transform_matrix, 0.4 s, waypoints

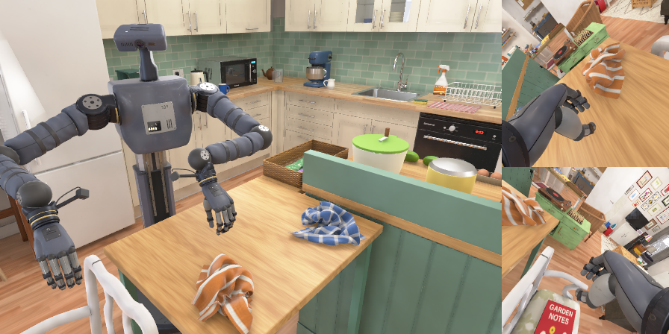R 627 -397 124, 17 3 -98, 97 16 18, 29, tips 15 25 124, 21 69 125, 4 69 125, -12 69 122, -28 71 109. L 574 8 90, 1 -4 -100, -99 -15 0, 31, tips 15 -24 125, 21 -69 126, 4 -70 125, -12 -70 122, -27 -72 109. Base. Camera 1397 -354 679, -79 47 -40, 52 85 -2
right matrix: -0.161 0.972 0.174 0.627 0.987 0.158 0.029 -0.397 0.001 0.176 -0.984 0.124; gripper: 0.029; thumb: 0.015 0.025 0.124; index: 0.021 0.069 0.125; middle: 0.004 0.069 0.125; ring: -0.012 0.069 0.122; little: -0.028 0.071 0.109
left matrix: 0.147 -0.989 0.005 0.574 -0.988 -0.147 -0.037 0.008 0.037 0.000 -0.999 0.090; gripper: 0.031; thumb: 0.015 -0.024 0.125; index: 0.021 -0.069 0.126; middle: 0.004 -0.070 0.125; ring: -0.012 -0.070 0.122; little: -0.027 -0.072 0.109
base: 0.000 0.000 0.000

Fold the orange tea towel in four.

right matrix: -0.160 0.972 0.174 0.627 0.987 0.157 0.032 -0.398 0.003 0.177 -0.984 0.123; gripper: 0.028; ring: -0.012 0.068 0.122
left matrix: 0.383 -0.923 0.024 0.624 -0.922 -0.384 -0.043 -0.051 0.049 -0.006 -0.999 0.034; gripper: 0.030; thumb: 0.015 -0.024 0.124
